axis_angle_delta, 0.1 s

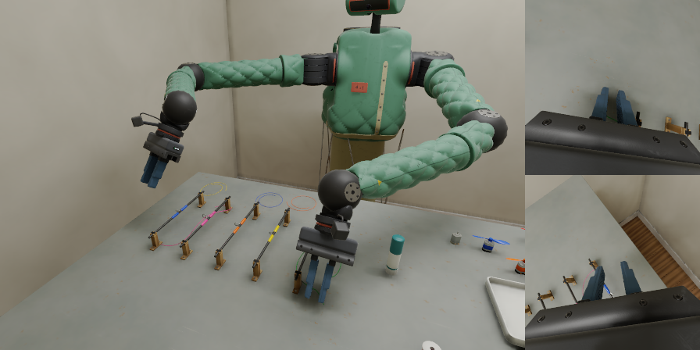R 894 -606 950, 49 -30 -82, -53 -85 0, 30. L 1071 -156 832, 56 -15 -82, -14 -99 9, 16. Camera 1506 -152 1304, -87 -21 -44, -22 97 -2

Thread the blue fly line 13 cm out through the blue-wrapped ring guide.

right position: -0.2 0.2 0.0; rotation: -0.10 1.00 0.00 0.5
left position: 0.1 0.0 0.2; rotation: -0.79 -0.60 0.11 0.1
